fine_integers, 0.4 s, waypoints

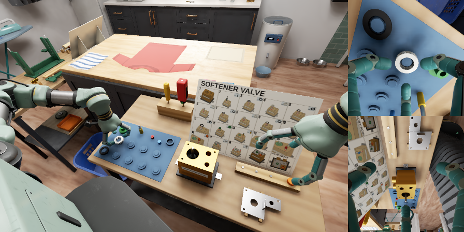R 515 -175 243, -8 26 -96, -97 20 14, 110, tips 0 -63 147, 55 31 147, -55 31 147. L 332 419 37, 0 0 -100, 22 97 0, 52, tips 0 34 135, 29 -17 135, -30 -17 135. Base. Camera 178 -125 651, 49 49 -72, 64 -76 -8
51549,-17510,24274,-18846,23545,3972,10978,0,-6266,14673,5465,3137,14657,-5463,3136,14658,33218,41866,3655,3513,31190,-20,5167,0,3351,13456,2936,-1705,13457,-2956,-1691,13466,0,0,0

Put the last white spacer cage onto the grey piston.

51537,-17505,24291,-18842,23538,3975,10968,0,-6265,14671,5477,3134,14649,-5476,3133,14649,33083,41941,1055,3504,31189,10,5170,0,3358,13423,2972,-1646,13467,-2994,-1642,13477,-9,0,0
